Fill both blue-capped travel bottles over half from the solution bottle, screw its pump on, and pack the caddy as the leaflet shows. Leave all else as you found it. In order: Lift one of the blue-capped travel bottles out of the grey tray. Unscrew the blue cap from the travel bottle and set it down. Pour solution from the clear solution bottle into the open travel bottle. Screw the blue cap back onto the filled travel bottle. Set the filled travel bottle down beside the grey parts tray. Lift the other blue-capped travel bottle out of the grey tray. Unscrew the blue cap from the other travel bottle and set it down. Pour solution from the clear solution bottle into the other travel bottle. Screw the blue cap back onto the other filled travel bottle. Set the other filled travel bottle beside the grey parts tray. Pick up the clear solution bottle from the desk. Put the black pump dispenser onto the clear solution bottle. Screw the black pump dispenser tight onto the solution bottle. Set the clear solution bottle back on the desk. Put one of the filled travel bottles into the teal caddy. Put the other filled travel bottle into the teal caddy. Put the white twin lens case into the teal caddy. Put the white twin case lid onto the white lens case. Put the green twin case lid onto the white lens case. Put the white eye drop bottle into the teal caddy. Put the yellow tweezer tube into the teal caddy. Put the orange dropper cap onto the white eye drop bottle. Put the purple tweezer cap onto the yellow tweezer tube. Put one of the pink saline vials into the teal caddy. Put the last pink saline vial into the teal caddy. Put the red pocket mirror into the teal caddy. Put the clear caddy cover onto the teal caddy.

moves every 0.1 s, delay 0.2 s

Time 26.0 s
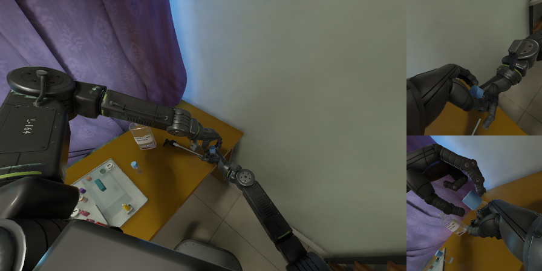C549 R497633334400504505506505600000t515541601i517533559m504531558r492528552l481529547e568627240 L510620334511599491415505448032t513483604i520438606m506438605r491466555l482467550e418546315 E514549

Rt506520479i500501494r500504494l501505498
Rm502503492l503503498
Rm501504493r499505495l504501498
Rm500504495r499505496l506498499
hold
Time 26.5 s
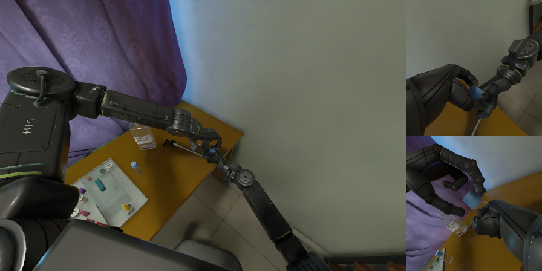C549 R497633334400504505506505600000t518554590i518534559m506530555r493528551l480534545e568627240 L510620334511599491415505448032t513483604i520438606m506438605r491466555l482467550e418546315 E514549

Rm498506498r499505497l501497502
Rm498507500r498505497l500497503 L501500499t500503500i500498500m500498500
R500498499499500501500m497507500l500496504 L501500502501503502500
R500497499497500502500m498507499r498505496 L502499506502507504500e510494504
R500494499495499504500m499505496r498504495l502500500 L503497507506514507500e514491505
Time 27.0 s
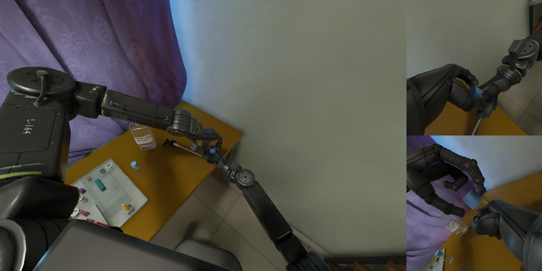C549 R497633334400504505506505600000t518554589i518534559m504531558r492529553l479530547e568627240 L510620334511599491415505448034t513484604i520437606m506437605r491466555l482467550e418546315 E514549

R500492500493499506500m501503493r499504494l503503497 L504495505509521510500e516487505
R499490500490499509500 L504493503513529512500e520483505
R498487500487499511500r501504495l501504497 L504492502515534511500e518484504
R498485500485498514500r502504495l500505497 L503491503517539508500
R498483501483498516500r502504494 L502491504517542504500
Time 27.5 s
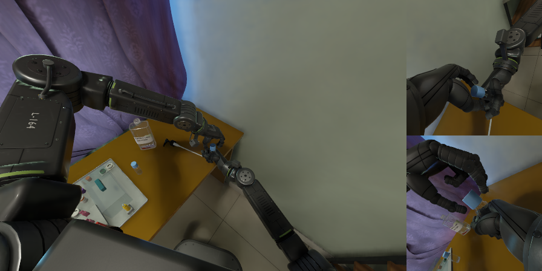C549 R497629334400494504503519598000t518554589i518534559m504533559r492529552l481530547e570626241 L510618337495600505402497480037t513486604i520436606m506436605r491466555l482467550e425540317 E514549

R498481502482498517500l500505498 L501491505516543497500
R498479503481499518500r499504494 L499491506513543491500
R498478504481499519500r498504494l503499501 L498491507510539484500
R499477504481499520500 L497491509507535479500
R500478505482499520500 L498492509504528475500
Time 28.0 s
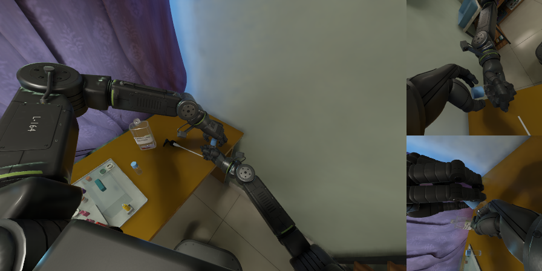C549 R496620336405470507493545589000t518554589i518534559m504533559r493528552l479534544e572625244 L511614341512596526409500542037t513486604i520436606m506436605r491466555l482467550e420549316 E514549

R501479505484499519500 L499494510501521474500
R501480505486500517500 L501497509499514475500
R501482505488500514500 L502500509499508479500
R502485504490500512500 L506504507500503485500e503522497
R502488503492500510500 L508507506501499491500e506514500
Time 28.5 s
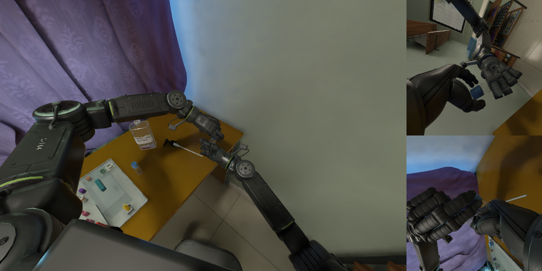C549 R496612339415449516478560577000t518554589i518534559m504533559r493528552l480533544e571624245 L512612344549585519430526566037t513486604i520436606m506436605r491466555l482467550e416565313 E514549

R502492502495500507500 L511510505e510510503
R501494501 L511512504500499499500e512508504
R501497500 L511513503
L510513502
L509512501
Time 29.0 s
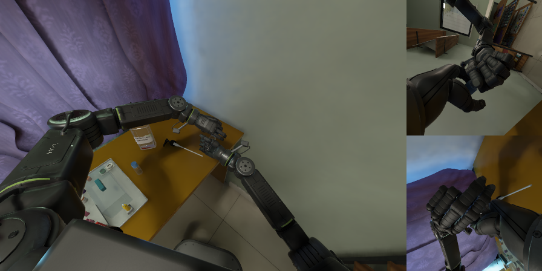C549 R497607340422441521471564571000t518554589i518534559m504533559r493528552l480533544e571624247 L516615347558579519433533567037t513486604i520436606m506436605r491466555l482467550e418572313 E514549

L508510501
L506508501
L504505500
L502503500
hold
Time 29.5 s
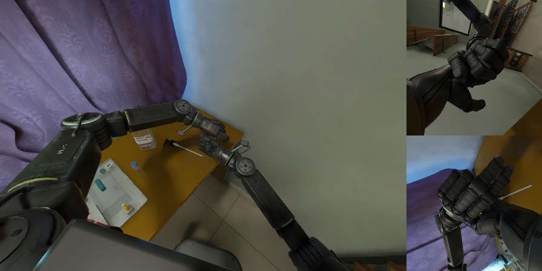C549 R497607340422441521471564571000t518554589i518534559m504533559r493528552l480533544e571624247 L520620349558579519433533567037t513486604i520436606m506436605r491466555l482467550e423575314 E514549

L501500499
hold
hold
R500499499500500500500 Lt500503500i498513500m498513500
Li498520495m498520493
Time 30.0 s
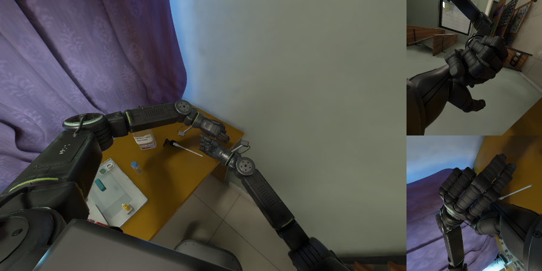C549 R497607340422441521471564571000t518554589i518534559m504533559r493528551l480533544e571624247 L520621349558579519433533567037t513486604i520436606m506436605r491466555l482467550e423575314 E514549

Li498522493m499521491
Li499521490m500519488
Li499517489m501517486
Li499512490m500515484
Li499506492m500512483
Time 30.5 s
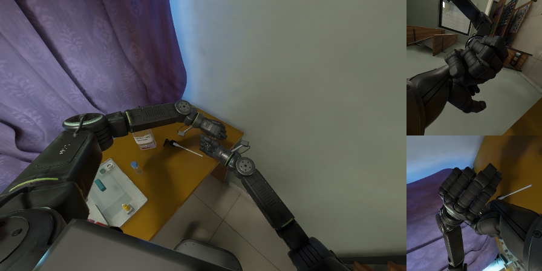C549 R497607340422441521471564571000t518554589i518534559m504533559r493528551l480533544e571624247 L520621349558579519433533567012t513488604i516464597m504463594r491466555l482467550e423575314 E514549

Li499503493m500507486
Li500502493m500502489
Li500502493m500499492
Li500501493m500498493
Li500500493m500497493
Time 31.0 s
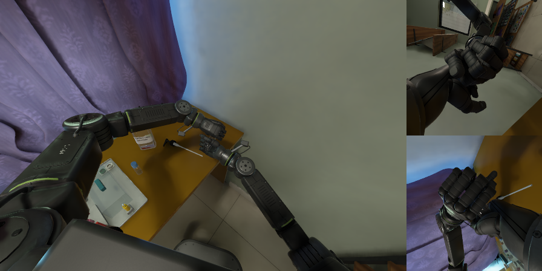C549 R497607340422441521471564571000t518554589i518534559m504533559r493528551l480533544e571624247 L520621349558579519433533567000t513489604i516475583m504477571r491466555l482467550e423575314 E514549

Li500500494m500497494
Lt500505500i500499494m500496495
Lt500500501i500499493m500496494
Li500499494m500496495
Lt500498500i500498494m500496495
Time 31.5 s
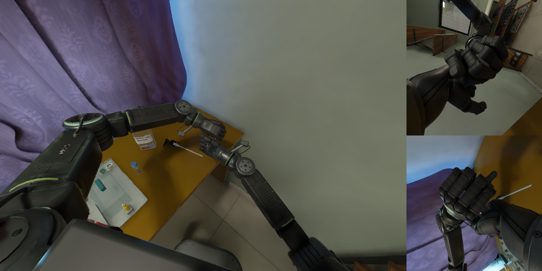C549 R497607340422441521471564571000t518554589i518534559m504533559r493528551l480533544e571624247 L520621349558579519433533567005t513491604i516475570m504471559r491466555l482467550e423575314 E514549

Li500498494m501496495
Li501497495m501496495
Li501497495m501496495
Li501497495m501496495
Li500497495m500496494
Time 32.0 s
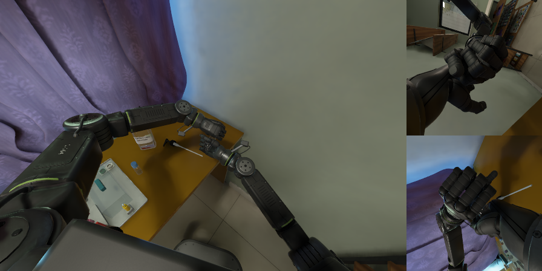C549 R497607340422441521471564571000t518554589i518534559m504533558r492528551l480533544e571624247 L520621349558579519433533567006t513489604i517471561m505469557r491466555l482467550e423576314 E514549

Li500496495
Li500496495m499496494
Rr499504498l502498501
Rr499505497l502496503 Li501496495
hold
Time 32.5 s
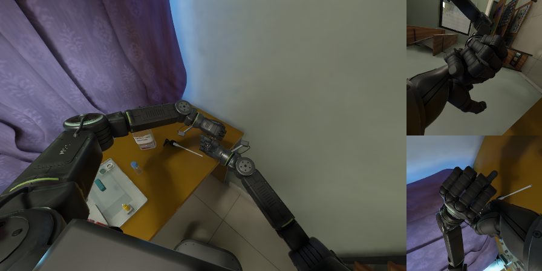C549 R497607340422442521471564571000t518554589i518534559m504533558r492528552l480533545e572624247 L520621349558579519433533567008t513489604i517468557m504469556r491466555l482467550e423576314 E514549

Rr499505496l503496503 Lt500502500m500495495
Rl503498502 Lt500489500
Rr499504495l503501499 Lt501474499i500496495m501495496
Rr499504494l501505497 Lt505458489i500497494
Rr500503496l500504497 Lt508454475
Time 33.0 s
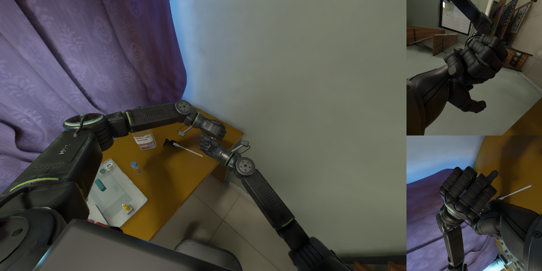C549 R497607340422442521471564571000t518554589i518534559m504533559r492529553l482528548e572624247 L520621349558579519433533567003t513484605i517468556m504468556r491466555l482467550e423576314 E514549

Rr500504495l499504498 Lt508465472m501496494
Rl499505498 Lt506477476
Rr500504494 Li500497494m500497493
Rl500505498 Li500497493
Rr499504493l502501499 Li499498491m499497492
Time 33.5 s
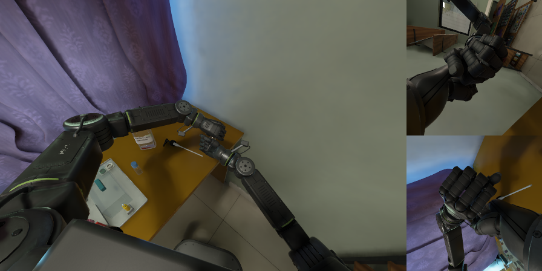C549 R497607340422442521471564571000t518554589i518534559m504533559r492529552l479533545e572624247 L520621349558579519433533567000t517447590i517467556m505468556r491466555l482467550e423576314 E514549

Rl504498500
hold
Rr499504498l503497502
Rr499506498l503496503
R500499499499500500500
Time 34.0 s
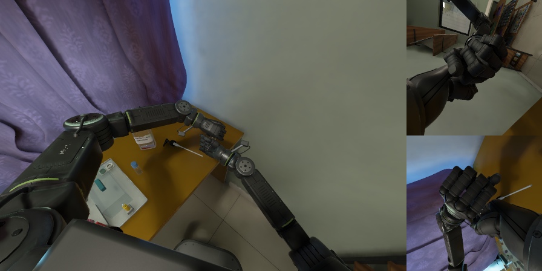C549 R497607340422442521472564571000t518554589i518534559m504532558r492528551l480533544e572624247 L520621349558579519433533567000t517446589i517467556m504469554r491466555l482467550e423576314 E514549

R499501500496502496500l503496503 L500498498501499501500
R499503501494504491500r499505496l503498502 L499499499502498502500
R499503501493505489500r500504494l502501500e528481518 L499499500502498503500
R499503501493506489500r500504493l500505497e503496504 L500499500502498503500
R499503502492507488500 L499498499502498504500
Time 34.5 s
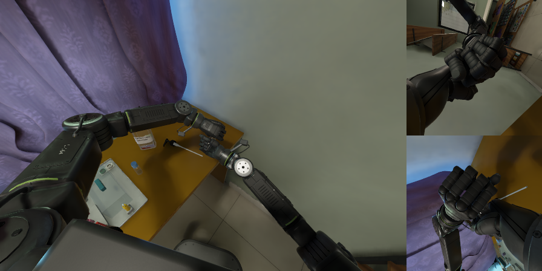C549 R497608341419448527479569569000t518554589i518534559m504533558r492529553l482528548e577621250 L520621349558579520432532566000t517446589i517467556m504469554r491466555l482467550e423575314 E514549

R499504502492507488500r499505497 L499499499502498504500
R500503502494506491500l500505498 L499499500502498503500
hold
R501501501498502498500l500505498
hold
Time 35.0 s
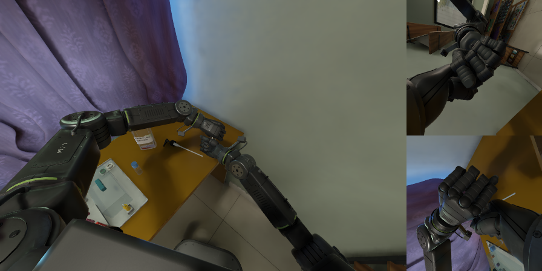C549 R496610343415464538495578563000t518554589i518534559m504532558r492529552l480531545e574622249 L519621349555581523430528566000t517446589i517466556m504468554r491466555l482467550e423574315 E514549

Rl502499501
R500500499499501499500
R500502500496503495500 L500499499501499503500
R500504501493505490500 L499499499502498504500
R500505502491507486500 L499499499503498505500
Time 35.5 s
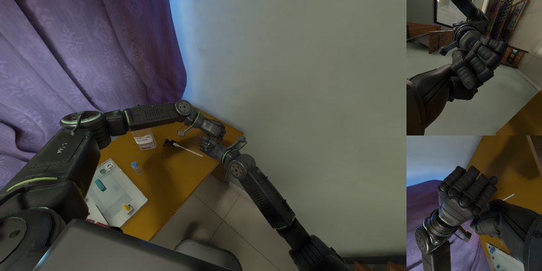C549 R496611343415466539497578562000t518554589i518534559m504532558r492528552l479534545e572623248 L519621349554581523430528566000t517446589i517466556m504468554r491466555l482467550e422574315 E514549

R500506502490508485500 L499499499503497505500
R501506502490509485500 L499499499503497505500
R501506503490509485500 L499498500503497504500
R502506502490508485500e486497513 L499498500503498504500
R502506502490508485500e488495515 L499498499503498504500
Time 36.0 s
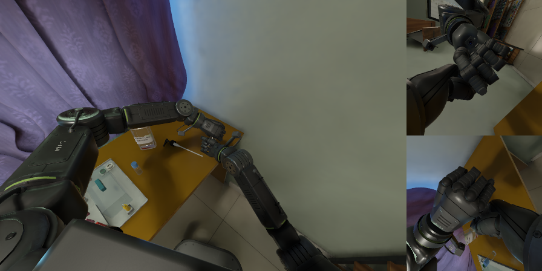C549 R496614344415489552520584550000t518554589i518534559m504532558r492529552l479534545e564625248 L519622350549583527427522564000t517446589i517466556m504469553r491466555l482467550e422571315 E514549

R503506502490508486500e489494516 L499498499503498504500
R502505501491508487500 L499499499502498504500
R502504501493505491500
R501502500496502495500
hold
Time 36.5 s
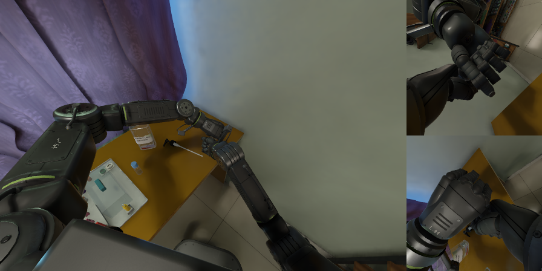C549 R497617346423515562544583535000t518554589i518534559m504532558r492529552l479534545e558623253 L518622350544584532424516563000t517446589i517466556m504469554r491466555l482467550e422568316 E514549

hold
hold
Lt497517513i500503506m500502509
Lt496534515i500502507m501498513
Lt497540512i501496512m500497514
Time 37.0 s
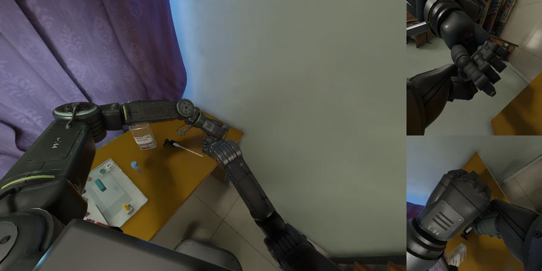C549 R497618346424519563547582532000t518554589i518534559m504532558r492529552l479534545e557623255 L518622351543584532424515563000t517447589i517467556m504470554r491466555l482467550e422568316 E514549

Lt498528505i501494513m500494515
Li501493513m499492514
Li500491512m500491514
Li499489511m500488513
Li500492509m500486512
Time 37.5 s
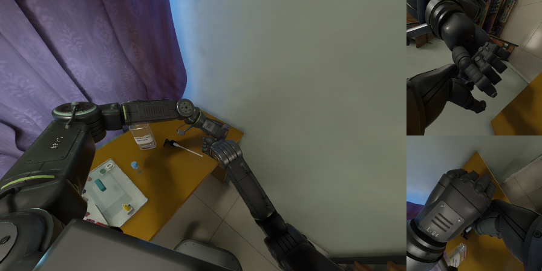C549 R497618346424519562547582532000t518554589i518534559m504532558r492529552l479533545e557623255 L518621350543584532424515563013t513488605i519462575m504463577r491466555l482467550e422567316 E514549

Li500495508m499485511
Li500498506m499489509
Li500498506m500492507
Li500497506m500494506
Li500496506m500494506
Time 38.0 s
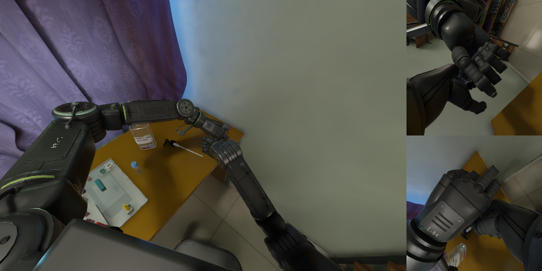C549 R497618346424519562547582532000t518554589i518534559m504532558r492529552l479533545e557623255 L518622350543584532424515563029t513489605i518452589m504443596r491466555l482467550e422567316 E514549

Lt500503500i501489511m502495506
L501498497497497501500t500498500i502486511
L500497496494495502500t500496500m501499502
L498493495
L496489495497498501500
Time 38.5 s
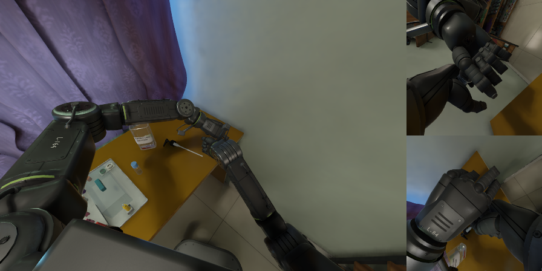C549 R497618346424519562547582532000t518554589i518534559m504532558r492529552l479533545e557623255 L518621350541586530422516560040t513488605i520436605m505435605r491466555l482467550e422567316 E514549

L495486494e494490499
R501499498501500500500 L494484493499500501500e492487498
R500500498503499500500 L494483492498501502500e494487499
R500501497505498500500 L493484492496501503500e495488499
R500503496507497500500 L494486492494502504500
